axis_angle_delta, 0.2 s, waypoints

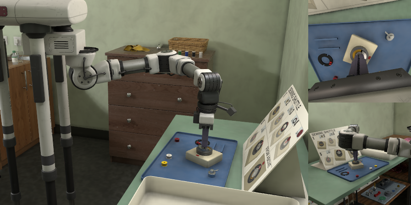R 704 -268 70, -1 0 -100, -20 -98 0, 4. Base. Camera 478 -1351 558, 4 95 -30, 100 -3 2

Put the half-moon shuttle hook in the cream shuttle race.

position: 0.0 0.0 -0.5; gripper: 0.0
